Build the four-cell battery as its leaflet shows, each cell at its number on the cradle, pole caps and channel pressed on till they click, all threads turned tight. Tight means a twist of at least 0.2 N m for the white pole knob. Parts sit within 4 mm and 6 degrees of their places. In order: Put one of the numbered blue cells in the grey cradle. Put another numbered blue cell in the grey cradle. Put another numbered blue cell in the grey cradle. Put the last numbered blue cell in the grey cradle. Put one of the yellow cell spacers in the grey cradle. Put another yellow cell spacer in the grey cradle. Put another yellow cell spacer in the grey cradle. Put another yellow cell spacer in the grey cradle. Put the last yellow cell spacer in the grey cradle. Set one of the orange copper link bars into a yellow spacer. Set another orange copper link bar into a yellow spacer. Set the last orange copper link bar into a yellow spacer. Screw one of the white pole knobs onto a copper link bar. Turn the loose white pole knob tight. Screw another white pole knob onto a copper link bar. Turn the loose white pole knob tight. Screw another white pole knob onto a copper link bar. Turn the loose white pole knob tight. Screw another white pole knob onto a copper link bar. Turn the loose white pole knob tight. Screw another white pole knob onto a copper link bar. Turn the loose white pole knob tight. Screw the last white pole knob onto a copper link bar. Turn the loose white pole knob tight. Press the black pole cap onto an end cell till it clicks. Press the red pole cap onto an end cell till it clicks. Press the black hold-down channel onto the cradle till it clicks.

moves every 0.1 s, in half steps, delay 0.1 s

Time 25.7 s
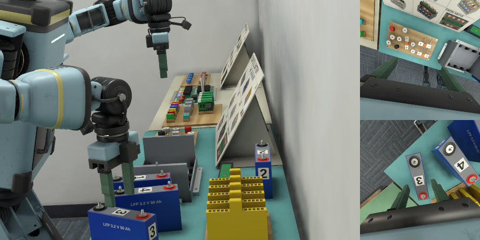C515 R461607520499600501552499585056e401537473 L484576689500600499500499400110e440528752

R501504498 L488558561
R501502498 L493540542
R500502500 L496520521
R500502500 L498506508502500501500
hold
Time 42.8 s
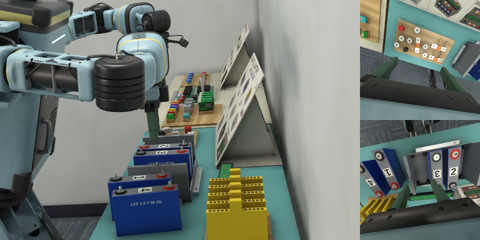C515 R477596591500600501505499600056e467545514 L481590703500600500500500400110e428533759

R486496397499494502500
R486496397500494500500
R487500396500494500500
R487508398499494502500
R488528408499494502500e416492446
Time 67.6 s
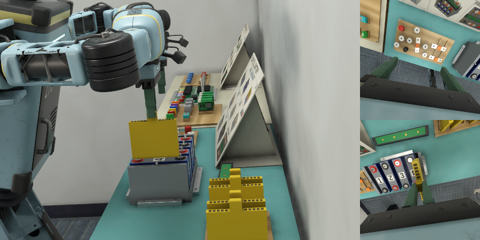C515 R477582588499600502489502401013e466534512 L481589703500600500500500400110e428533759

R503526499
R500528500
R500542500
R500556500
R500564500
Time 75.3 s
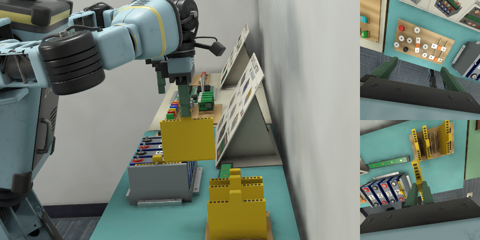C515 R497575558500600501488501401013e451530495 L481589703500600500500500400110e428533759

R458500606e547492553
R458500603e548492560
R458504603e549494565
R458504603e549494573
R460504600e544494577
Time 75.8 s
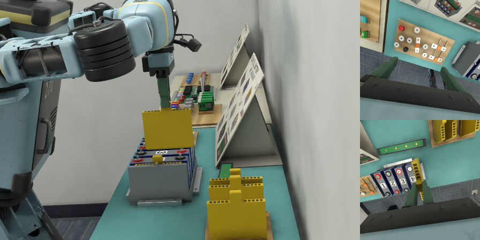C515 R485576586499600501488501401013e464528510 L481589703500600500500500400110e428533759

R467514581e534502563
R477526556e523510547
R488528528e512514522
R496520510
R500514500
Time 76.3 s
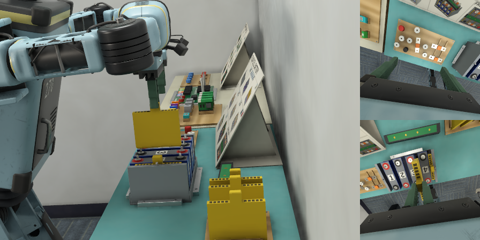C515 R479580602499600501489501401013e472529525 L481589703500600500500500400110e428533759

R500508500
R500504500
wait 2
R501500498
hold
R500500500
hold
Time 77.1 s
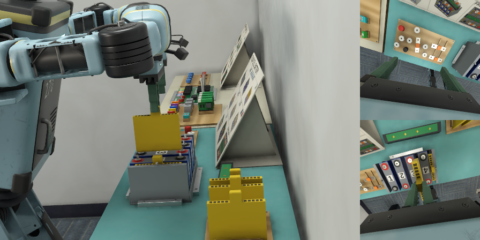C515 R479582602499600501488501401013e472531525 L481589703500600500500500400110e428533759

hold
R502510501
R502520501
R502526501
R500528500
R500542500
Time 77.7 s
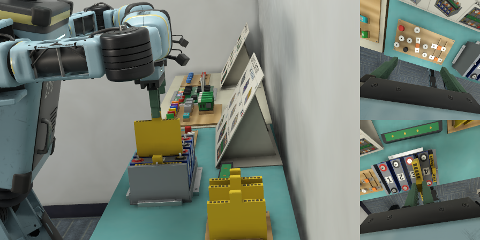C515 R479587602499600501488501401013e472533525 L481589703500600500500500400110e428533759

R500556500
R500564500
R502566501
R502562501e498528499
R500554500502500501500
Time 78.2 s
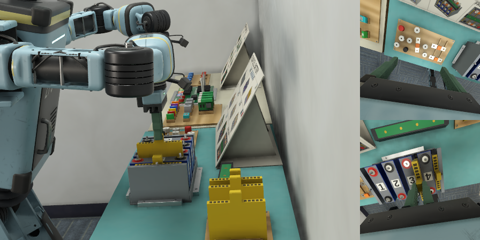C515 R479603602499600501488501401013e472542525 L481589703500600500500500400110e428533759

R500540500
R500528500
R500514500
hold
hold
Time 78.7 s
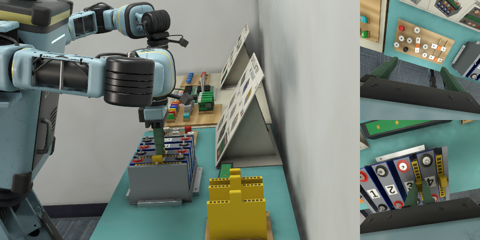C515 R479611602498600502488502401013e472546525 L481589703500600500500500400110e428533759

R500500500500500500511
R500498500
hold
R501492498
R503472495
R507452485
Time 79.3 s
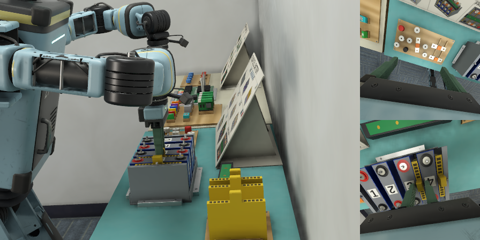C515 R479610602498600502488502401024e472546525 L481589703500600500500500400110e428533759

R521452454
R536464423
R543482404
R546494399500500500504e456486431
R549498398
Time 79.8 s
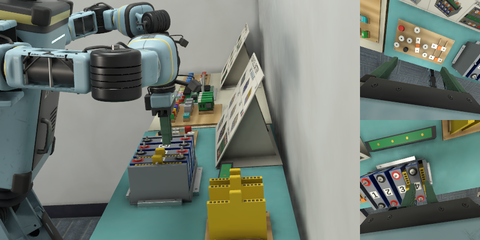C515 R486600587499600502488502401024e466540512 L481589703500600500500500400110e428533759

R550498399498498499500
R549500398
R547500397
R546500399
R547500400e468492471
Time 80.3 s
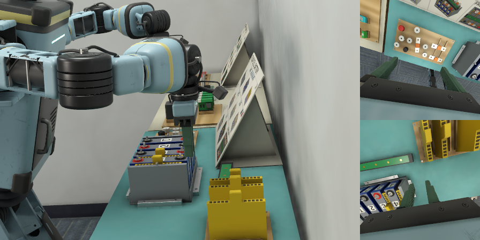C515 R499600560499600502489501401028e454539498 L481589703500600500500500400110e428533759

R550498399
R547498400
R547500400
R545500403
R540502416500498500500
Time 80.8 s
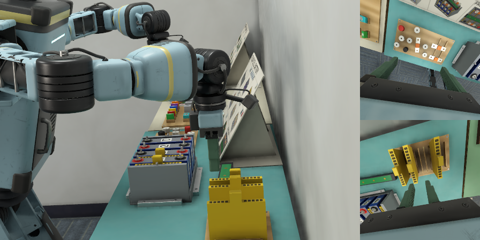C515 R512600532500600501489501401028e447538492 L481589703500600500500500400110e428533759

R530504436
R519510465
R509514485
R503514495
R501510498
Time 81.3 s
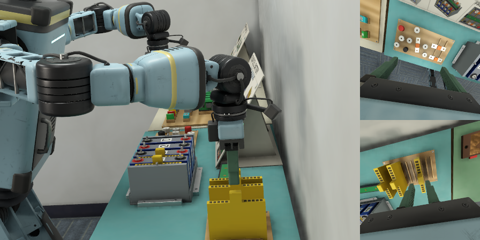C515 R519602518500600501490501400028e447540492 L481589703500600500500500400110e428533759

hold
R499502502
R499502502
R500502500
hold
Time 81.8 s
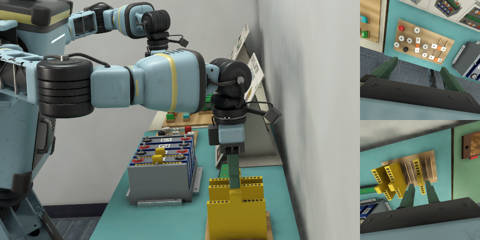C515 R519604517500600501490501400028e447540492 L481589703500600500500500400110e428533759

hold
R500516500500502500500e500498500
R500530500
R500528500498502499500
R502518501
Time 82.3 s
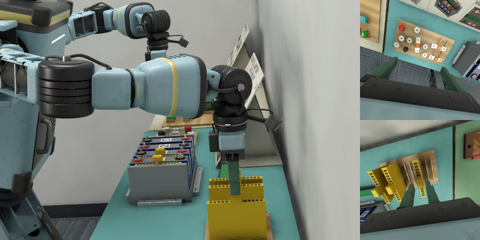C515 R519608517500600501489501401028e448541492 L481589703500600500500500400110e428533759

R500510500
R500506500
hold
R500502500
R500502500500500500481
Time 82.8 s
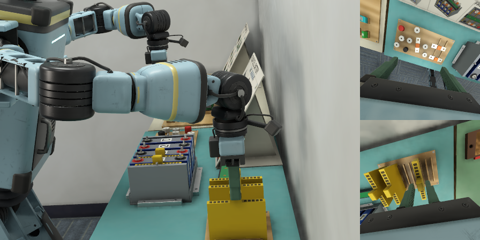C515 R519610517500600500489500401028e448542492 L481589703500600500500500400110e428533759

hold
hold
hold
R500496500
R500474500500500500496
R499444502500500500504
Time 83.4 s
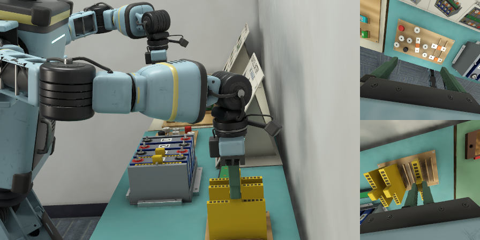C515 R519609517500600500489500401013e448542492 L481589703500600500500500400110e428533759

R498414508
R492398516
R488392528e498458499
R484398537e501458503
R476414558e506466506
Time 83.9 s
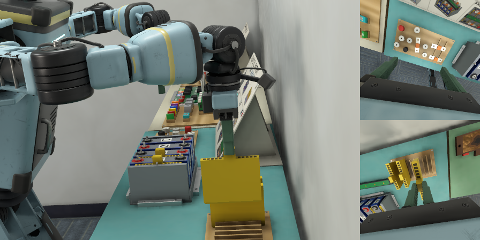C515 R518585522501600500489501401013e447534491 L481589703500600500500500400110e428533759

R470434575e510474511
R463464590e515484514
R461482601e519486519
R459502601
R459500604
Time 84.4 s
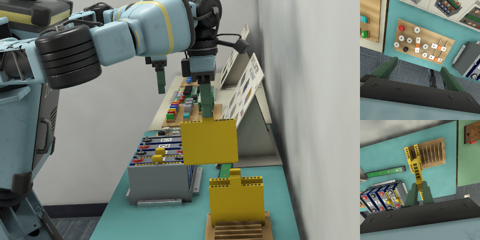C515 R508573545500600500489500401013e450528494 L481589703500600500500500400110e428533759

R459504604
R459504604
R460502602e538490545
R460502602e540486553
R459500604e542488558
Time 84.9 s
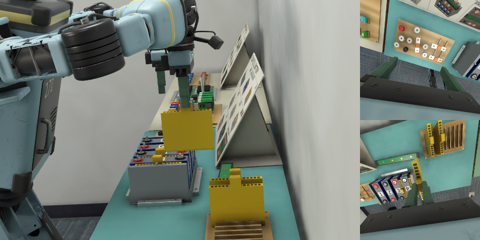C515 R497573573500600501489501401013e459526504 L481589703500600500500500400110e428533759

R459502604e543492567
R459502604e542492573
R459502604e539492578
R459502604e534492582
R461508598502500501500e530496582
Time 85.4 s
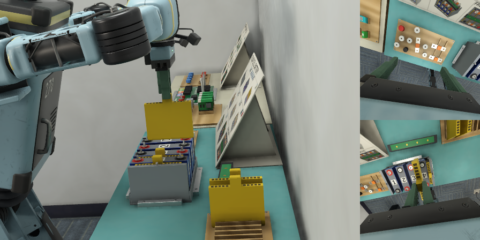C515 R486574601499600501489501401013e471524523 L481589703500600500500500400110e428533759

R471522574
R481536547
R491532523
R499522506
R500514500
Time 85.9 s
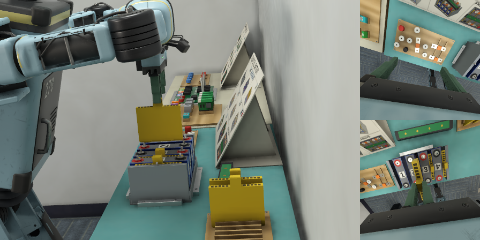C515 R480580616498600501489501401013e476526538 L481589703500600500500500400110e428533759

R500508500
R500504500
R500502500
R500502500
hold
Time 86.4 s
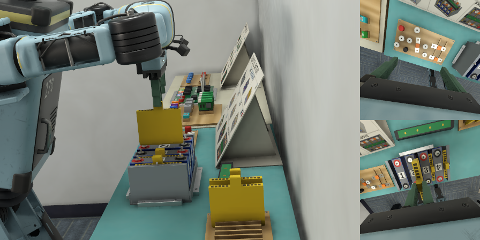C515 R480582616498600501489501401013e476527538 L481589703500600500500500400110e428533759

hold
hold
R501510498
R501520498
R501526498
R502528501
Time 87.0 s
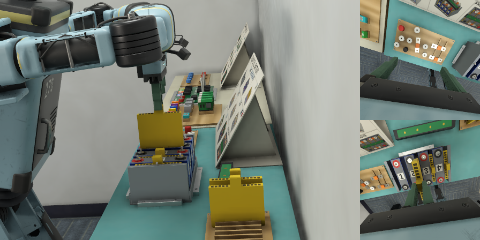C515 R480585616498600501489501401013e476529538 L481589703500600500500500400110e428533759

R502542501
R500556500
R500564500e502528501
R500564500501500498500
R500560500
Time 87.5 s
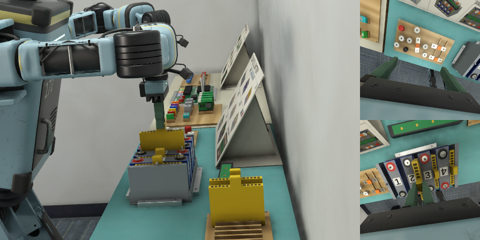C515 R481599616498600501489501401013e477535539 L481589703500600500500500400110e428533759

R500554500
R500542500
R500528500
R500512500
hold
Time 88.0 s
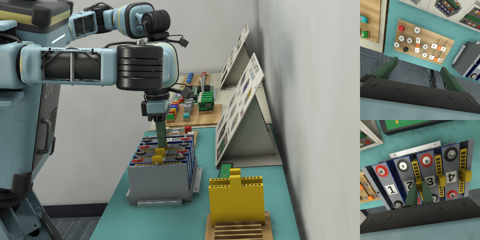C515 R480611616499600502489501401013e477542539 L481589703500600500500500400110e428533759

hold
R501500498500500500511
R501498498
hold
R500494500
R502474497
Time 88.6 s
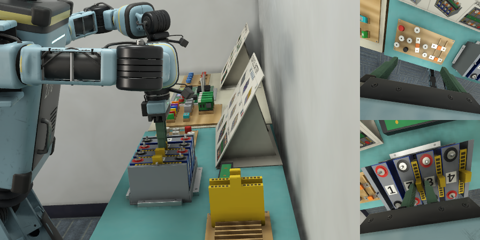C515 R480610615499600502489501401024e476542539 L481589703500600500500500400110e428533759

R508454486
R526454457
R545468427
R555484411e476482429
R558494406499500502504
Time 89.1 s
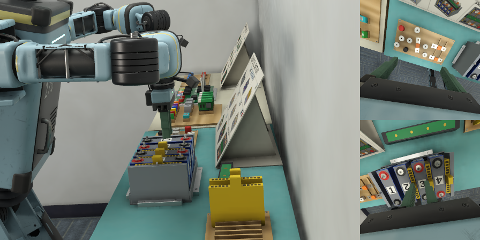C515 R486601607499600502489502401024e474538530 L481589703500600500500500400110e428533759

R558498406
R558498409
R558498409
R558496406
R558498406e473494460
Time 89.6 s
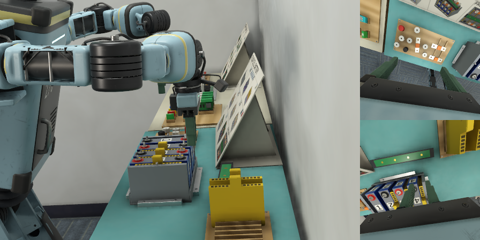C515 R502600582499600502489501401028e467536514 L481589703500600500500500400110e428533759

R559498407e478492468
R558498409e481496474
R555500411
R545500427
R533506447
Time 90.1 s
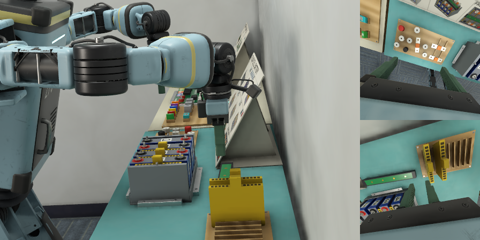C515 R518600557499600501489501401028e461536505 L481589703500600500500500400110e428533759

R520512472
R510514487499498497500
R502512497
R500508500500500500500
hold
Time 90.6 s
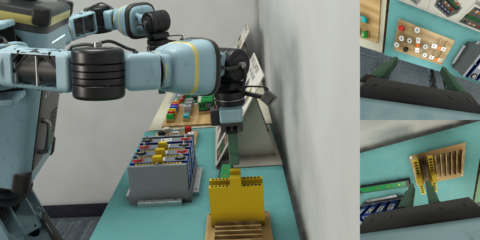C515 R523603549500600501490501401028e460538504 L481589703500600500500500400110e428533759

hold
R500502500
hold
hold
hold
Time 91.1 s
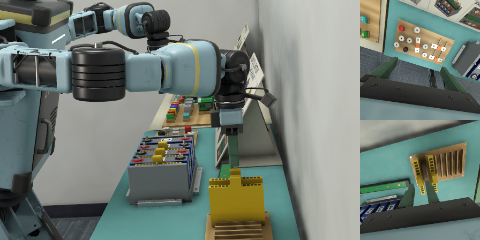C515 R523604549500600501489501401028e460538505 L481589703500600500500500400110e428533759

R500516500
R502532501
R502532501500502500500
R502518501
R500510500
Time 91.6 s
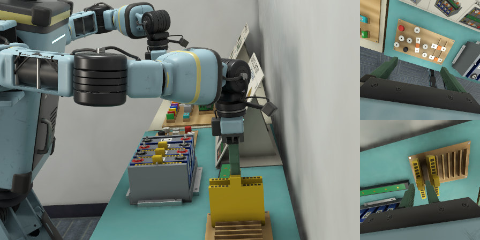C515 R523609549500600501488501401028e461540505 L481589703500600500500500400110e428533759

R500506500
hold
R500502500
R500502500500500500481
hold
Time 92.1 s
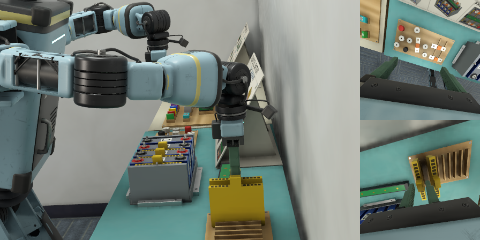C515 R523610549500600501488501401028e461541505 L481589703500600500500500400110e428533759

hold
hold
R499494502
R499474502500500500496
R499448502500500500504e498470496
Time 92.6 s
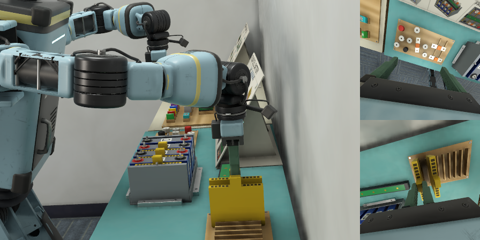C515 R523609549500600501488501401013e461541505 L481589703500600500500500400110e428533759

R494422510
R486406522
R478408543
R471418559
R464430570e512462519
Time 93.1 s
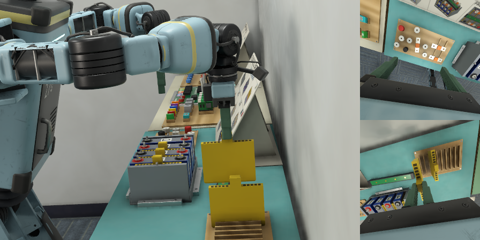C515 R519588556500600501488501401013e461532505 L481589703500600500500500400110e428533759

R460438576e513462525
R457450581
R455460588
R453474591
R454480594e526480549
